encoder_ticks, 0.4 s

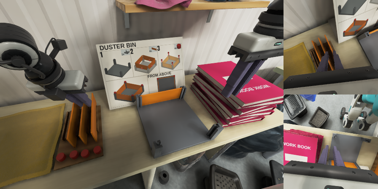R joints 133 75 -103 115 -68 110 -138, 342 -361 203, 0 0 -100, -2 100 0, 20. L joints 132 30 -127 110 -77 53 57, 500 109 122, 35 -13 -93, -25 -97 4, 20. Torso joints 211. Base. Head -15 42. Camera 151 -22 437, 72 -19 -67, -26 -97 0
3560,2905,872,3356,1278,3305,473,20,3553,2394,603,3305,1175,2654,2693,20,211,0,0,2048,1877,2526

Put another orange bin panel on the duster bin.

3559,2906,871,3358,1277,3304,472,20,3522,2425,608,3258,1192,2761,2760,20,212,0,0,2048,1877,2526
